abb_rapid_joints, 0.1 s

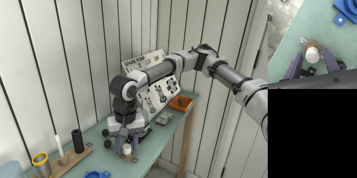R joints 30 105 -90 119 -77 83 -62, 603 212 41, 0 0 -100, 49 87 0, 46. Torso joints 526. Camera 276 469 445, 68 -61 -41, -67 -74 -2
MoveAbsJ [30.3,105.1,-89.6,119.4,-76.6,83.1,-62.2], vmax, fine, tool0;
g_MoveTo 45.6;
Set_torso [526.2];

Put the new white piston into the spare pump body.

g_MoveTo 19.6;
